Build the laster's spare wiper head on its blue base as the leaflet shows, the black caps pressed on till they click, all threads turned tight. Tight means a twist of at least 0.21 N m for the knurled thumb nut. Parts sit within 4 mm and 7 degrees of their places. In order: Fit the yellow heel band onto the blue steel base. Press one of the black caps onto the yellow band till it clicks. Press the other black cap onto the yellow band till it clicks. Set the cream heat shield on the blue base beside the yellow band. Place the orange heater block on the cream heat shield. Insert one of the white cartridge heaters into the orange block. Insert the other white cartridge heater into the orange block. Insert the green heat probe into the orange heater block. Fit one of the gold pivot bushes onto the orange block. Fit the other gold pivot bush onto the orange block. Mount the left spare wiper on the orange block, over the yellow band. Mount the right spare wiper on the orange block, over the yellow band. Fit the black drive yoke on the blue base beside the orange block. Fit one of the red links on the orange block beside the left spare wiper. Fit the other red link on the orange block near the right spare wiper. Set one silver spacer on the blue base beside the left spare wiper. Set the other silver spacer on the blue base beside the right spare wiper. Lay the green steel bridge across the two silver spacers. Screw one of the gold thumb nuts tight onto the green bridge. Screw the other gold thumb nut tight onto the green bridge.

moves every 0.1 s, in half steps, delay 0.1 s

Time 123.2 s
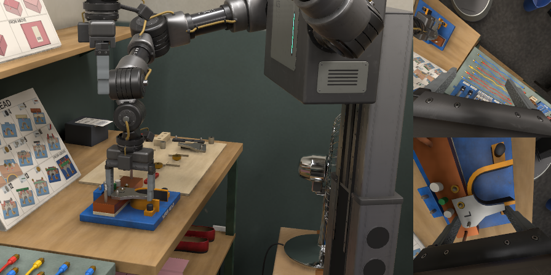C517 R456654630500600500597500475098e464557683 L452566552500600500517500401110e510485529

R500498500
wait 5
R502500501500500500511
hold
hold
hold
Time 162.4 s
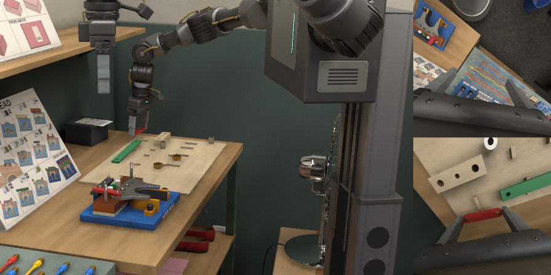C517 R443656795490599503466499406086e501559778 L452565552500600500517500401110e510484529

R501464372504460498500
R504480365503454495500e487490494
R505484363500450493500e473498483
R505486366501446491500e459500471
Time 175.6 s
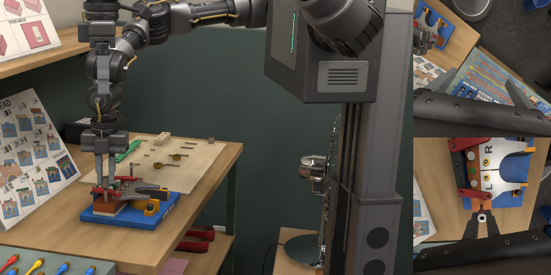C517 R441642623500600500600500493018e465546673 L452566552500600500517500401110e510484529

R500500500
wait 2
R500510500
R500522500
R502532501
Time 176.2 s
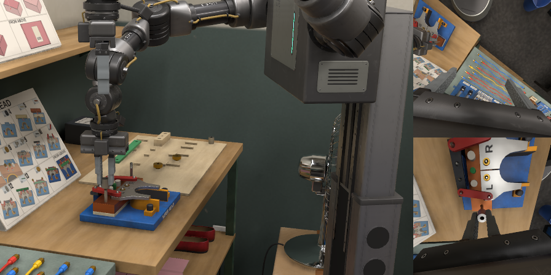C517 R441643623500600500600500493018e465547673 L452566552500600500517500401110e510484529

R500532500
R500532500
R500530500
R500522500
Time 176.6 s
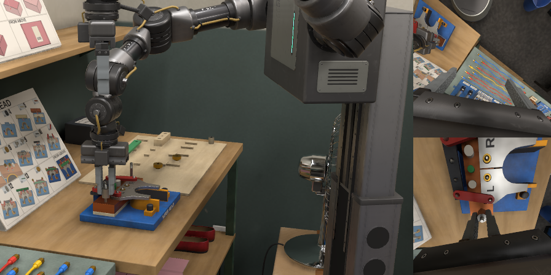C517 R441650623500600500600500493018e466551671 L452566552500600500517500401110e510484529

R500516500
hold
hold
hold
R502502501500500500512
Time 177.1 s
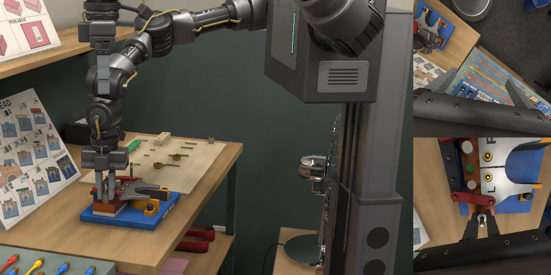C517 R441652623500600500600500493018e467554670 L452566552500600500517500401110e510484529

hold
hold
hold
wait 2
R499472502
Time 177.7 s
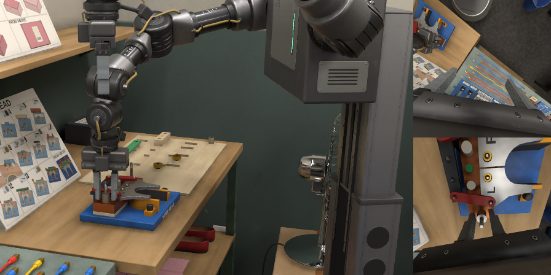C517 R441652623500600500600500493030e467554670 L452566552500600500517500401110e510484529

R501444506e483454515
R512422534
R527422565
R538444600
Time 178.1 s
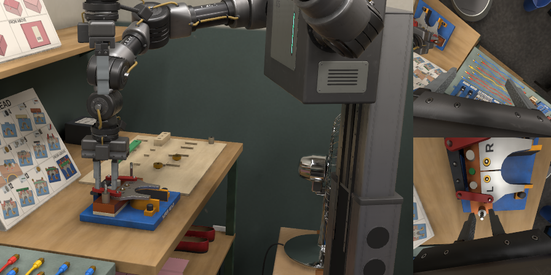C517 R442644625500600500600500493030e464547675 L452566551500600500517500401110e510485529

R547474620501500498506
R551498635
R552506633e498496634
R554512632e507498630
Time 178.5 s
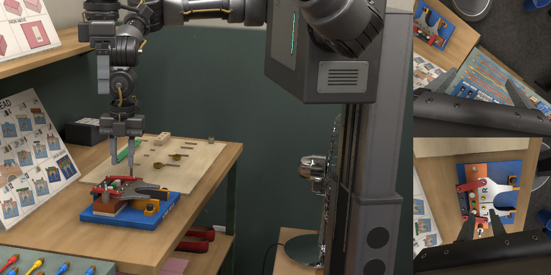C517 R450636647499600500600501493036e459541700 L452566552500600500517500401110e510485529

R554512632e515500628
R554512632e524504629
R552510631e533506626
R552510633e543502630
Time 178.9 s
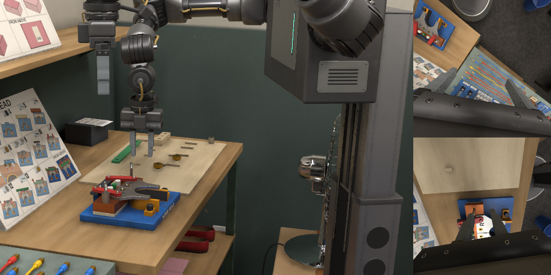C517 R460638672500600500600500493036e462541726 L452566551500600500517500401110e510485529

R552510631e552500626
R552510631e563502624
R551508628500500500500e577502625
R553510629e589502624
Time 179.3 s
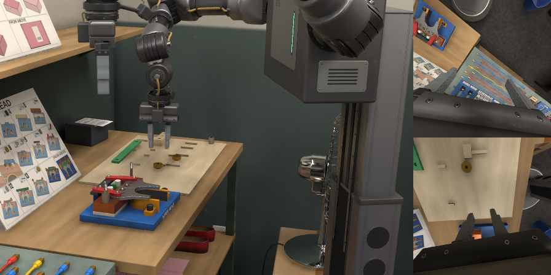C517 R471640698500600500600500493036e472542751 L452566552500600500517500401110e510484529

R552510631e603502618
R552510631e615498614
R550510629e624496603
R553510629e633494592
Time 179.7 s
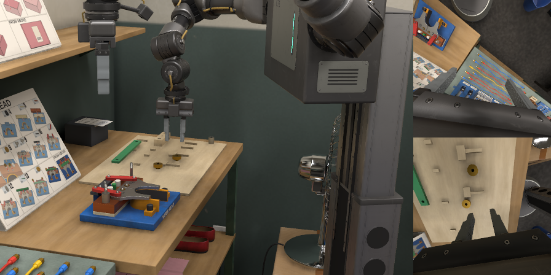C517 R481642724500600500600500493036e492542775 L452566552500600500517500401110e510484529

R552510631
R552508631
R552508631
R552508631
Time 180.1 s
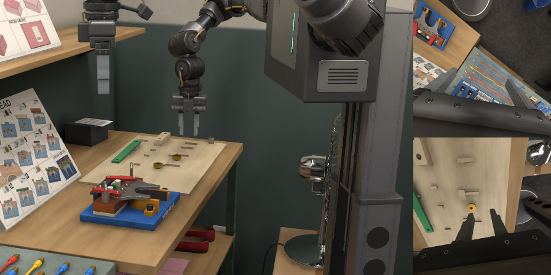C517 R491644749500600500600500493036e519541792 L452566552500600500517500401110e510484529

R550510629e624496525
R552510631
R549512624
R547526616
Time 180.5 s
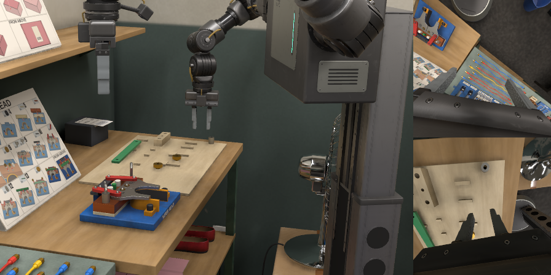C517 R501646775500600499600500493036e544539798 L452566552500600500517500401110e510484529

R537542597
R524552563
R509550530
R500532507
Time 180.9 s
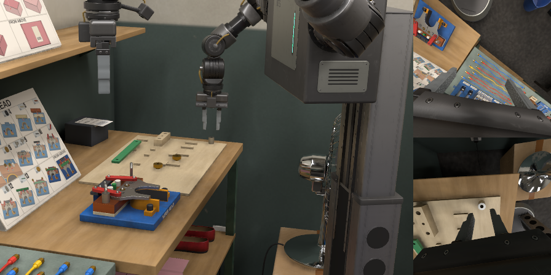C517 R509654794500600499600500493036e551539798 L452566552500600500517500401110e510484529

R500512500
hold
hold
hold
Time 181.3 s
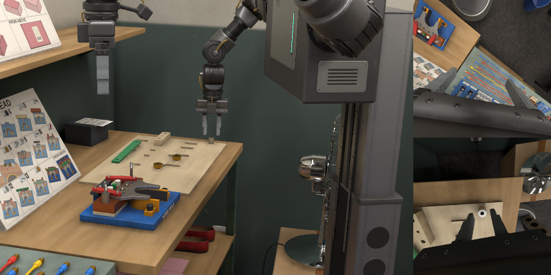C517 R509658795500600500600500493036e548539798 L452566552500600500517500401110e510484529

R499514497e478496500
R498528496e463498498
R499532497e462502497
R498522499
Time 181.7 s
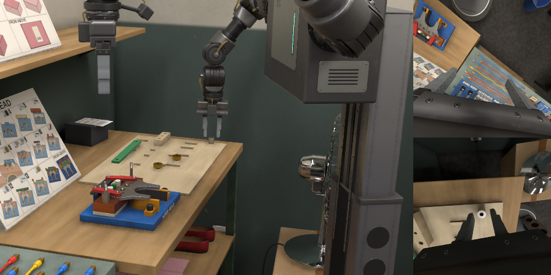C517 R510660795500600500600500493036e544539798 L452566552500600500517500401110e510484529

R501512498
hold
R502500501
R502500501500500500464
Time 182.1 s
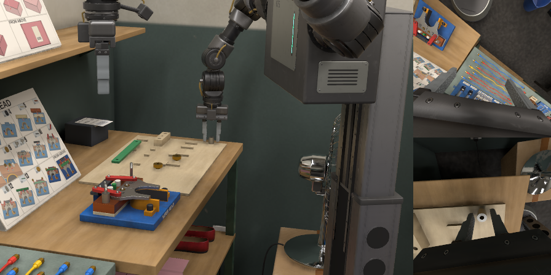C517 R509663795500600500600500493036e541540797 L452566552500600500517500401110e510485529

R500500500
hold
hold
hold
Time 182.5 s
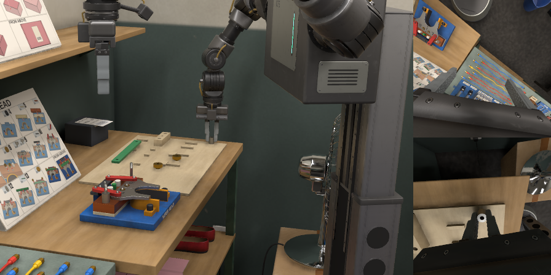C517 R509664795500600500600500493018e541540797 L452566552500600500517500401110e510485529

hold
R499478497
R495456490
R484440461
R470442428
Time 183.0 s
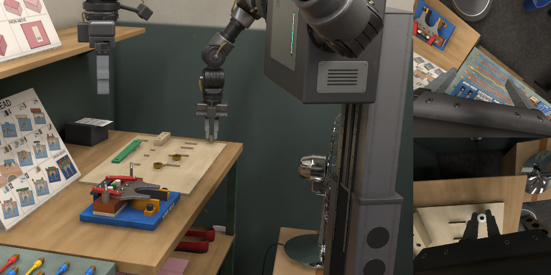C517 R509660794500600500600500493018e544538798 L452566552500600500517500401110e510485529

R456454398
R447468383
R444478379
R446480377
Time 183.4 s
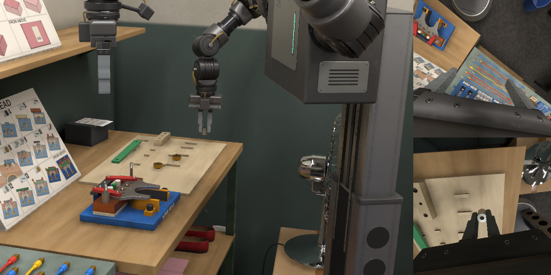C517 R501650777500600500600500493018e541538797 L452566552500600500517500401110e510485529

R445480375
R447478376
R447478376
R447480376
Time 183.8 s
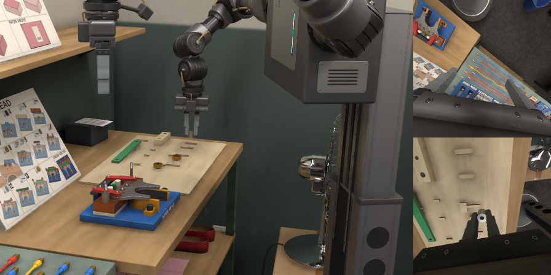C517 R491646753500600500600500493018e522543793 L452566552500600500517500401110e510485529

R445480375e373512428
R446480377e375502418
R447478376e378496405
R447478378e390494401
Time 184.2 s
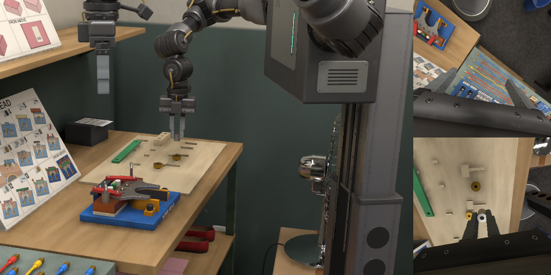C517 R479642728500600500600500493018e497545779 L452566552500600500517500401110e510484529

R447478376
R446478377
R448478377e418482383
R447478376e427476377
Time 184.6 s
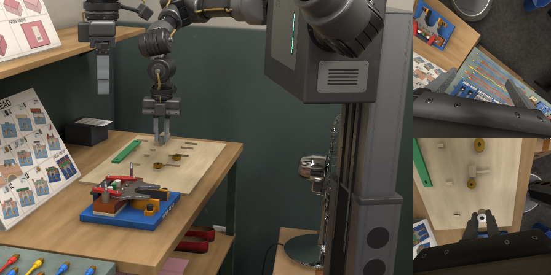C517 R469638704500600500600500493018e477545759 L452566552500600500517500401110e510484529

R448478377e435464371
R449480379e450470378
R450488389e462482388
R457500404
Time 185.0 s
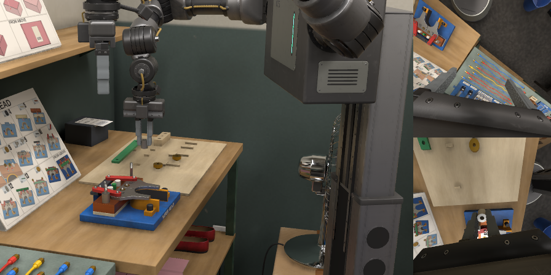C517 R458634680500600501600500493018e464539734 L452566552500600500517500401110e510484529

R472520440
R488530471
R496524495
R502510501
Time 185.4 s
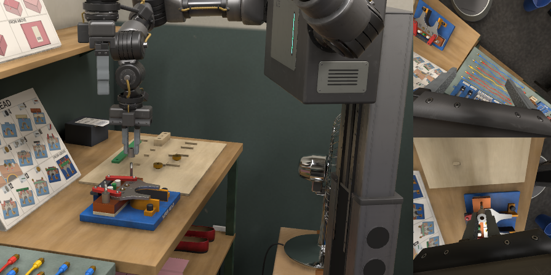C517 R452637666501600500600500493018e460541720 L452566551500600500517500401110e510484529

hold
hold
hold
R500502500
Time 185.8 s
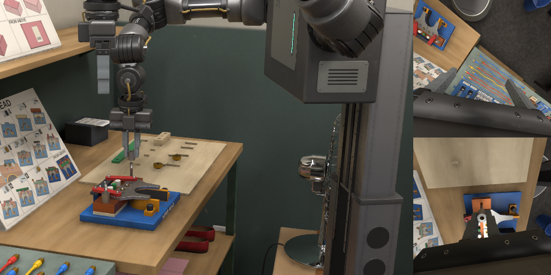C517 R452638666500600500600500493018e460542720 L452566552500600500517500401110e510484529

R499506502
R501508503
R502508501
R500510500
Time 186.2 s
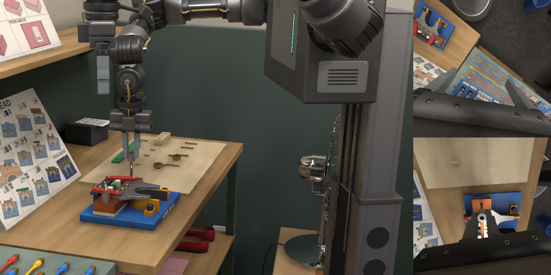C517 R452639666500600500600500493018e461543720 L452566552500600500517500401110e510484529

R500510500
R500510500
R500508500
R500508500
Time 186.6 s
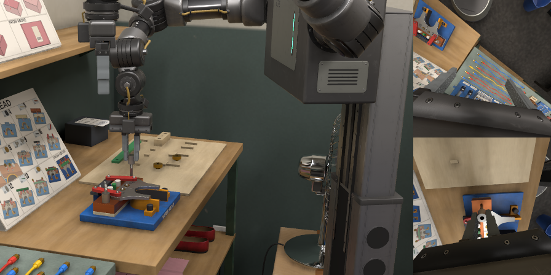C517 R452641666500600500600500493018e461544719 L452566552500600500517500401110e510484529

hold
hold
hold
R502510501
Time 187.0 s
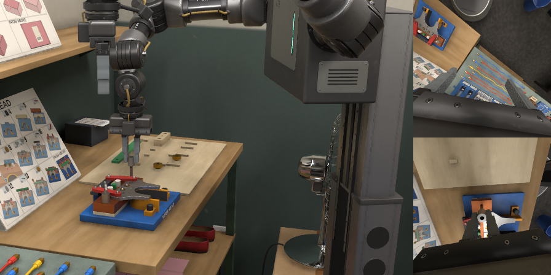C517 R452642666500600500600500493018e461545719 L452566552500600500517500401110e510484529

R502520501
R502530501
R500532500
R500534500
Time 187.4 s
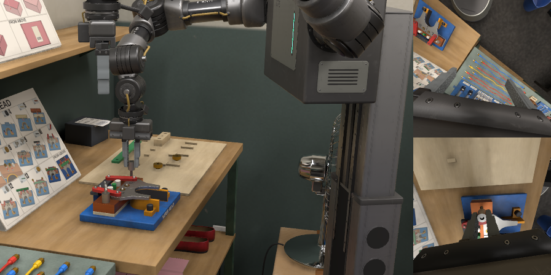C517 R452646666500600500600500493018e461547719 L452566552500600500517500401110e510484529

R500530500
R502524501
R500514500
R501508498
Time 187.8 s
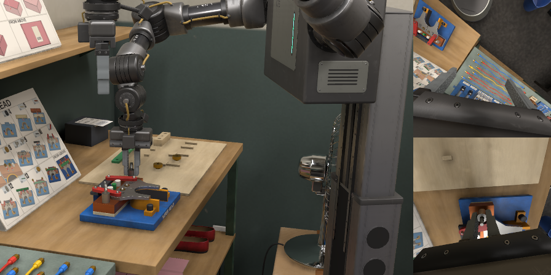C517 R452652666500600500600500493018e461551718 L452566552500600500517500401110e510484529

hold
hold
R500500500
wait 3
R500500500500500500512
hold
hold
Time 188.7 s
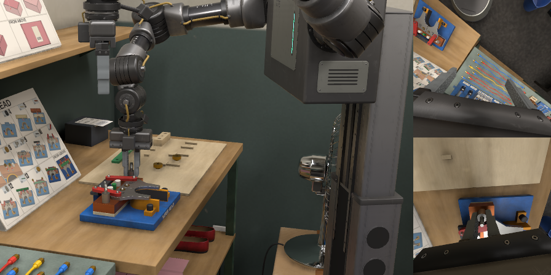C517 R452652666500600500600500493018e461552718 L452566552500600500517500401110e510484529

hold
hold
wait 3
R502476501
R500452507
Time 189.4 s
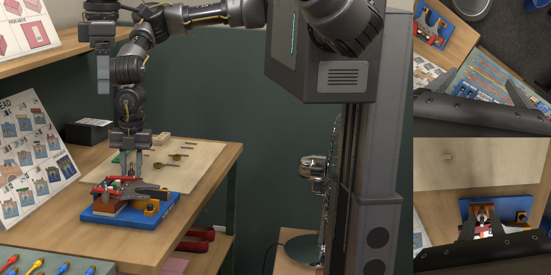C517 R452652666500600500600500493030e461552718 L452566552500600500517500401110e510484529

R495440537502502501500
R491448573502504501500
R486472603502506501500
R483498620502506501512e528486597
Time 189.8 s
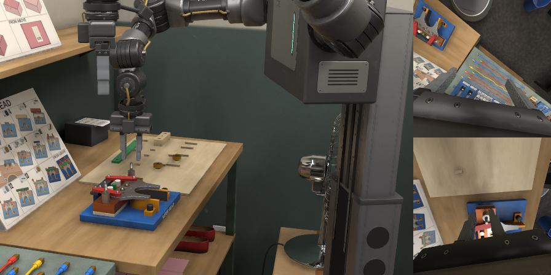C517 R451641675499600501600501491030e462545725 L452566551500600500517500401110e510484529

R481512630503506502500e534490595
R482514629503506502500e539496591
R483514627503506502500e544498590
R484514630503508502500e546498584
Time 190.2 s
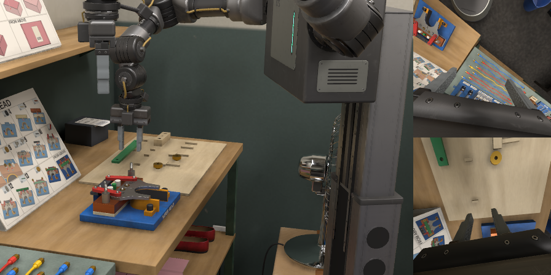C517 R447643700498600503599502487042e468543744 L452566552500600500517500401110e510484529

R483512627502508504500e545498574
R482514629502508504500e549498572
R482514629502508504500e547498563
R482514629504508505500
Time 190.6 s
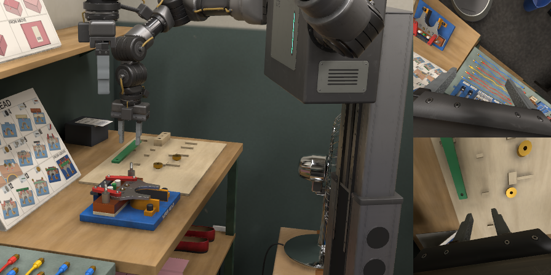C517 R444646726497600504598504482042e478543760 L452566552500600500517500401110e510484529

R483512627505506508500
R484512625505506508500
R485520616503506507500
R487532598502504504500
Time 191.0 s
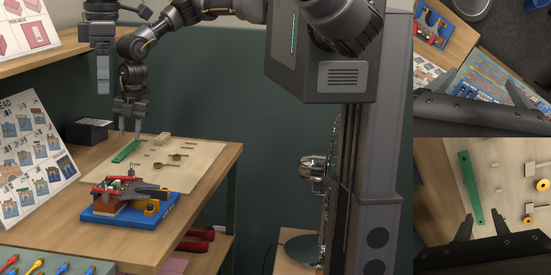C517 R441649751493600507597509477042e487543770 L452566552500600500517500401110e510484529

R492542561501502498500
R496544528500502496500e483522482
R497530505
hold
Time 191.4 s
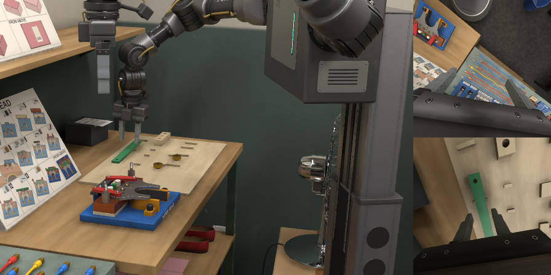C517 R439657762494600507597507476042e489547771 L452566552500600500517500401110e510484529

R501502498500500500500
R503500499
hold
R501504503500500496500
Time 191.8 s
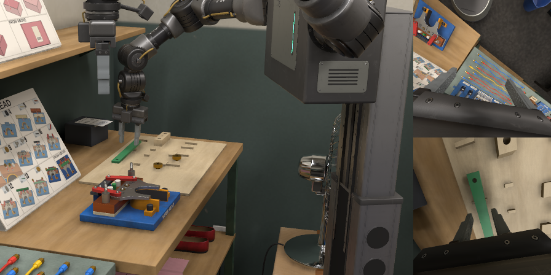C517 R439658762494600507597507476042e488548770 L452566552500600500517500401110e510484529

R501514503498500489500
R502522501496500488500
R502524501498500492500
R502522501
